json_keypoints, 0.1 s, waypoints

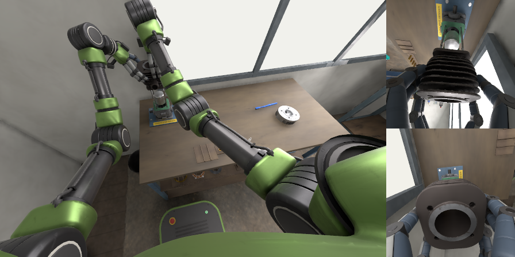R 739 26 336, -1 0 -100, -100 0 1, 97, tips 0 -56 146, 12 58 147, -12 58 147. L 738 88 325, 0 -57 -82, 100 1 0, 92, tips 0 55 145, 12 -52 147, -12 -58 146. Base. Camera 109 -14 709, 55 -13 -82, -22 -98 0
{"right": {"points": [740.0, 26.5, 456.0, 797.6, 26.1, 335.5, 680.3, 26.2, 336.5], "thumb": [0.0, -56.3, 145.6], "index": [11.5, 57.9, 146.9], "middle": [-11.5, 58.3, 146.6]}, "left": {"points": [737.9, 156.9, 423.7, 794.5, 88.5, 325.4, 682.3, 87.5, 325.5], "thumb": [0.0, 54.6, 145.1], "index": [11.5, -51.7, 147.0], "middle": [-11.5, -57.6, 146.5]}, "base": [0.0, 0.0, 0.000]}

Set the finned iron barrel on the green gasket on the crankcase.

{"right": {"points": [739.1, 25.4, 444.7, 789.3, 25.4, 324.3, 686.8, 24.7, 325.2], "thumb": [0.0, -23.2, 144.0], "index": [11.5, 28.3, 146.1], "middle": [-11.5, 28.2, 145.6]}, "left": {"points": [738.4, 155.8, 410.7, 786.8, 87.0, 312.0, 688.4, 86.8, 313.0], "thumb": [0.0, 20.1, 141.6], "index": [11.5, -27.2, 145.2], "middle": [-11.5, -25.7, 145.5]}, "base": [0.0, -0.3, 0.000]}
